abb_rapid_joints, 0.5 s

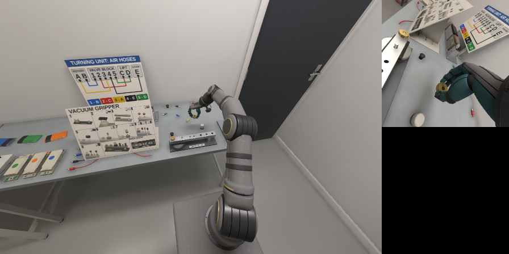R joints 23 49 20 59 22 61 -78, 617 -11 974, 1 0 -100, 52 85 0, 21, tips 13 22 104, 18 55 105, 3 56 105. Torso joints 545. Base. Camera 19 141 1518, 68 -15 -72, -21 -98 0
MoveAbsJ [22.8,49.0,20.4,59.0,21.7,61.2,-77.9], vmax, fine, tool0;
g_MoveTo 20.8;
Set_thumb [13.0,21.9,104.4];
Set_index [17.6,54.9,105.4];
Set_middle [3.0,55.7,105.2];
Set_torso [544.6];
Set_base [0.0,0.0,0.0];

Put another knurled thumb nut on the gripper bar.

MoveAbsJ [20.3,50.7,22.4,56.4,20.5,74.9,-93.9], vmax, fine, tool0;
g_MoveTo 6.3;
Set_thumb [13.9,33.9,101.5];
Set_index [17.1,46.5,103.1];
Set_middle [3.4,51.3,103.7];
Set_base [-0.2,0.2,0.0];
